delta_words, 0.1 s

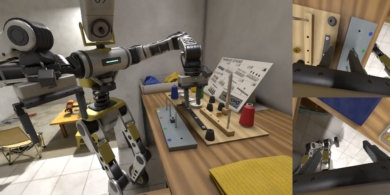R -233 170 305, 0 100 0, -61 0 -79, 110. L 180 251 550, 1 100 -8, -99 0 -10, 40. Base. Camera 1208, -3 35 93, 100 9 0

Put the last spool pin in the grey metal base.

R right 0 L right 53 down 7 near 14 tipnear 4 B500500500
